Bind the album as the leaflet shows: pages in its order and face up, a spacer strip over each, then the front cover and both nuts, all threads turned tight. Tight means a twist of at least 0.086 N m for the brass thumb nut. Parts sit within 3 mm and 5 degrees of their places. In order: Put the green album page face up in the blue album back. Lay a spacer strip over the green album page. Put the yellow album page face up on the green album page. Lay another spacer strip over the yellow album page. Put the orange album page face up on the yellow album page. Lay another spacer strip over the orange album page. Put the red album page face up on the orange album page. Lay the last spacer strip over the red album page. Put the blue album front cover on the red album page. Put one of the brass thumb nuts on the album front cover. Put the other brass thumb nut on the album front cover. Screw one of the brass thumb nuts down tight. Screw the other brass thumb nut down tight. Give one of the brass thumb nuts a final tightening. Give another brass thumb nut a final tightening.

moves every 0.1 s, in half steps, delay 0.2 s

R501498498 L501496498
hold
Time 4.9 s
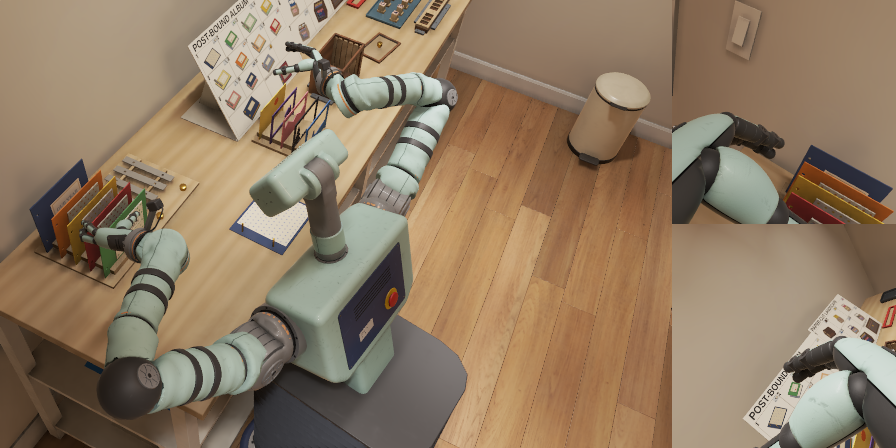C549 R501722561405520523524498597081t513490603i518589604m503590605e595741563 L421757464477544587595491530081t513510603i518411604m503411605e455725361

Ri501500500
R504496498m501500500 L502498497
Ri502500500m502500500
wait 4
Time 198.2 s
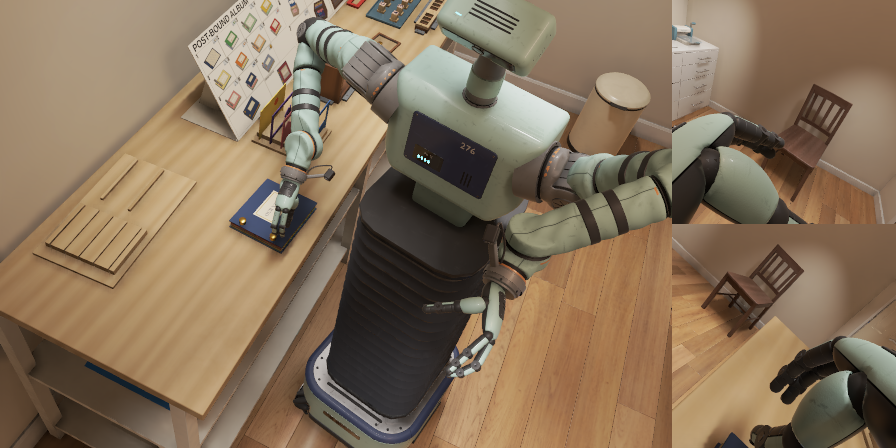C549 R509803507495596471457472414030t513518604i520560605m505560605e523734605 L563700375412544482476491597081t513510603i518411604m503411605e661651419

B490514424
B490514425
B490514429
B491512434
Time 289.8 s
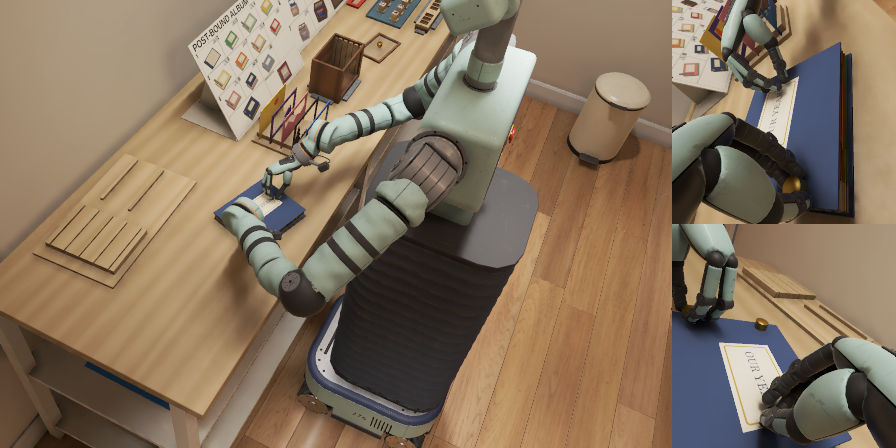C549 R501815541489591461401485494002t513532604i520546606m506547605e592775599 L489815508500600501498501400010t513473604i520451605m506449605e518749423

L500498500498542499500
L500500500498586499500
Rm500509505 L499500502500600500500
L499498502500602500500t501487496i499505498m499506497
L499498502498602499500t501485495i499506498m499507497
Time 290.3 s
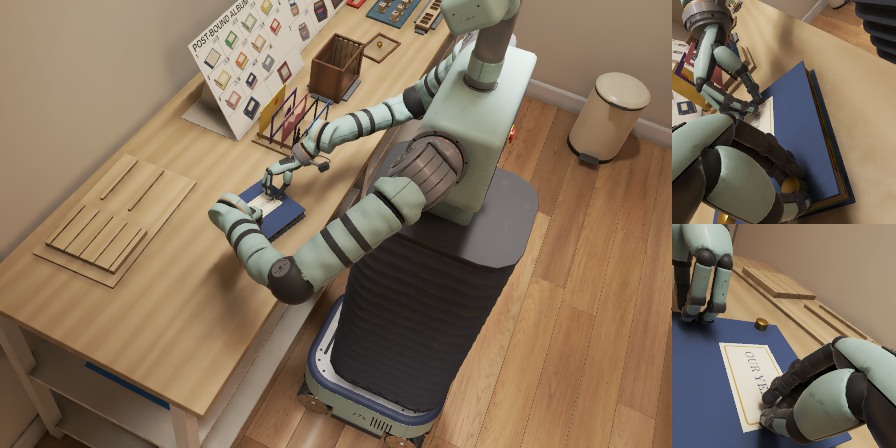C549 R501815541489591461401485494002t513532604i520546606m506547605e592775599 L489815508500600500449500414010t513473604i520452605m506450605e510745432

L500498503497600500500
L499498504499602502500
L499498504497602500500t500484495
L500498503497602500500
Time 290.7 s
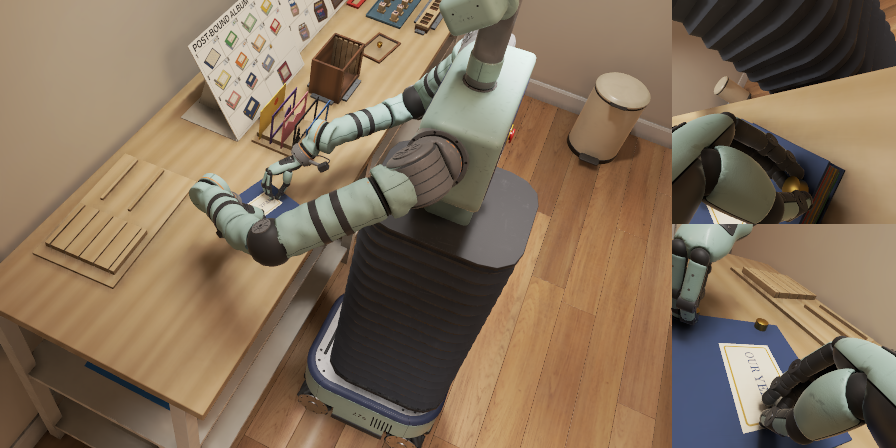C549 R501815541489592461401485494001t513532604i520546606m505547605e592775599 L489815508500600501403500474010t514474604i520452605m505451605e499739450

L502498504497602500500
L502498504499602502500
R504518501m500510506 L502498504499602502500
L502498504499602502500t498485494i499507497
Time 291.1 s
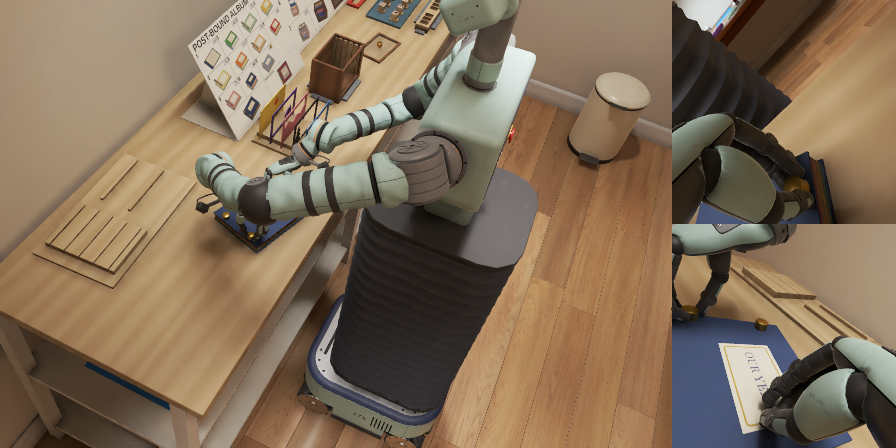C549 R501815541489591461401485494001t513532604i520546606m505546605e592775599 L489815508500600500409500540010t514473604i520451605m505451605e496734464

L502498504499602502500
Rm500511506 L503498502499602502500
L503498502499596502500t497489497i499506498m500505498e497474528
L503496502499566502500t499496499i499502499m500502499
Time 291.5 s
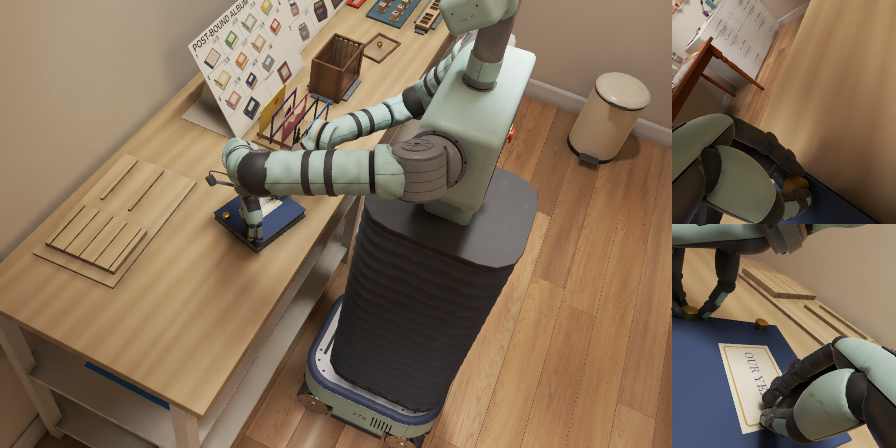C549 R501815541489591461401485494001t513532604i520546606m505546605e592775599 L489815508500600500472500596010t514473604i520451605m505450605e494725477

L503496502500524500500t500501500i500499500m500499500
Rm500511505 L503498502500468500500i500498500m500499500
R503518500 L503498502500422500500t500502500i500498500m500499500
L502500501500402500500t500502500i500498500m500498500
